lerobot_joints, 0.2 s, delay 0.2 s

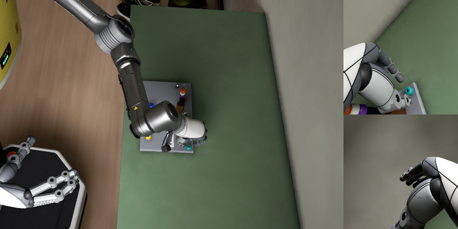R joints -8 37 66 130 -80 68 -107, 362 -419 558, 54 84 7, 84 -54 -4, 104, tips 9 -10 133, 25 112 135, 7 113 135, -11 113 131. L joints 48 9 -67 73 9 -89 80, 665 1 43, -5 21 -98, -97 -23 0, 15, tips 15 -29 134, 16 -73 136, 7 -47 80, -11 -44 71. Torso joints 827. Base. Camera 586 -930 1444, 0 60 -80, 99 11 9
{"right_j1.pos": -8.5, "right_j2.pos": 36.8, "right_j3.pos": 65.6, "right_j4.pos": 129.9, "right_j5.pos": -80.2, "right_j6.pos": 67.8, "right_j7.pos": -106.6, "right_grip.pos": 100, "right_thumb_x.pos": 8.8, "right_thumb_y.pos": -10.0, "right_thumb_z.pos": 133.1, "right_index_x.pos": 24.9, "right_index_y.pos": 112.2, "right_index_z.pos": 134.9, "right_middle_x.pos": 6.5, "right_middle_y.pos": 112.7, "right_middle_z.pos": 135.3, "right_ring_x.pos": -11.4, "right_ring_y.pos": 113.1, "right_ring_z.pos": 131.3, "left_j1.pos": 47.6, "left_j2.pos": 9.2, "left_j3.pos": -67.2, "left_j4.pos": 73.4, "left_j5.pos": 8.7, "left_j6.pos": -89.4, "left_j7.pos": 80.1, "left_grip.pos": 14, "left_thumb_x.pos": 15.0, "left_thumb_y.pos": -29.1, "left_thumb_z.pos": 134.4, "left_index_x.pos": 16.2, "left_index_y.pos": -73.1, "left_index_z.pos": 135.7, "left_middle_x.pos": 7.2, "left_middle_y.pos": -47.0, "left_middle_z.pos": 79.7, "left_ring_x.pos": -10.6, "left_ring_y.pos": -43.7, "left_ring_z.pos": 71.1, "t1.pos": 827.2, "forward.pos": 0.0, "left.pos": 0.0, "turn_left.pos": 0.0}

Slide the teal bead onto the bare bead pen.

{"right_j1.pos": -8.5, "right_j2.pos": 36.8, "right_j3.pos": 65.6, "right_j4.pos": 129.9, "right_j5.pos": -80.2, "right_j6.pos": 67.8, "right_j7.pos": -106.6, "right_grip.pos": 100, "right_thumb_x.pos": 8.8, "right_thumb_y.pos": -9.9, "right_thumb_z.pos": 133.1, "right_index_x.pos": 24.9, "right_index_y.pos": 112.2, "right_index_z.pos": 134.9, "right_middle_x.pos": 6.5, "right_middle_y.pos": 112.7, "right_middle_z.pos": 135.4, "right_ring_x.pos": -11.4, "right_ring_y.pos": 113.1, "right_ring_z.pos": 131.4, "left_j1.pos": 46.8, "left_j2.pos": 8.8, "left_j3.pos": -67.9, "left_j4.pos": 71.4, "left_j5.pos": 8.0, "left_j6.pos": -87.4, "left_j7.pos": 80.7, "left_grip.pos": 6, "left_thumb_x.pos": 16.0, "left_thumb_y.pos": -34.1, "left_thumb_z.pos": 134.4, "left_index_x.pos": 16.2, "left_index_y.pos": -67.1, "left_index_z.pos": 135.7, "left_middle_x.pos": 7.1, "left_middle_y.pos": -47.1, "left_middle_z.pos": 79.9, "left_ring_x.pos": -10.6, "left_ring_y.pos": -43.9, "left_ring_z.pos": 70.8, "t1.pos": 827.2, "forward.pos": 0.1, "left.pos": -0.2, "turn_left.pos": 0.0}
